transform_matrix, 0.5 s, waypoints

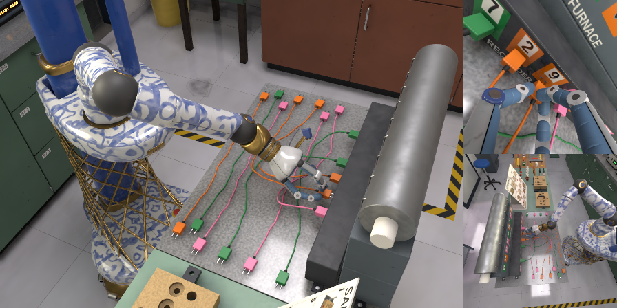R 663 257 852, 78 35 -52, 54 -80 27, 10, tips 0 -17 146, 3 1 140, -12 14 146. Base. Camera 1103 -331 1754, -55 40 -73, 64 77 -6
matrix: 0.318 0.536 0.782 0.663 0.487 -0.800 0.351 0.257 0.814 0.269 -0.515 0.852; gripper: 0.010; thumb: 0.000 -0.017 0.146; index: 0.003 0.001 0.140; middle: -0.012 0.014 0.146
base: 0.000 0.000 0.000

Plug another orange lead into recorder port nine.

matrix: 0.318 0.536 0.782 0.676 0.487 -0.800 0.351 0.263 0.814 0.270 -0.515 0.852; gripper: 0.000; thumb: 0.000 0.000 0.138; index: -0.004 -0.002 0.135; middle: 0.005 -0.003 0.134
